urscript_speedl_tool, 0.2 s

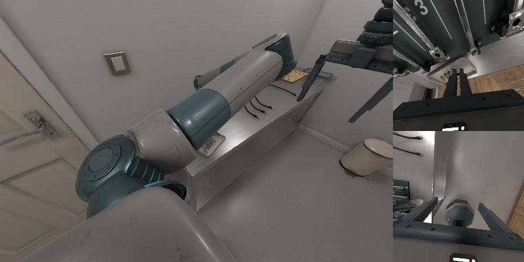R 395 223 345, 0 100 0, 59 0 -81, 128. L 80 482 489, 20 82 -54, 94 0 35, 8. Camera 517, 0 69 73, 100 0 0

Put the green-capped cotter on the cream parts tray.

speedl(in_tool([0.000, 0.000, 0.000, 0.00, 0.00, 0.00]), a=5) # right
rq_move(0) # right
speedl(in_tool([0.002, 0.000, 0.002, 0.01, -0.03, 0.00]), a=5) # left
rq_move(207) # left
